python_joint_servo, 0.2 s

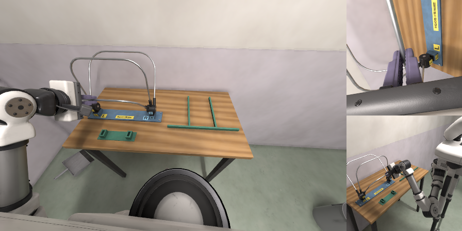R joints -112 67 44 126 91 89 84, 541 337 261, 77 3 -63, -63 -2 -77, 7. Torso joints 562. Base. Camera 246 7 550, 65 6 -76, 9 -100 0
arm.servo_j([-1.950, 1.174, 0.776, 2.196, 1.585, 1.558, 1.466])
arm.gripper.move(0.007)
torso.move(0.562)
base.move(0.000, 0.000, 0.000)

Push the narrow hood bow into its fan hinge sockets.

arm.servo_j([-1.948, 1.174, 0.782, 2.194, 1.589, 1.559, 1.464])
arm.gripper.move(0.000)
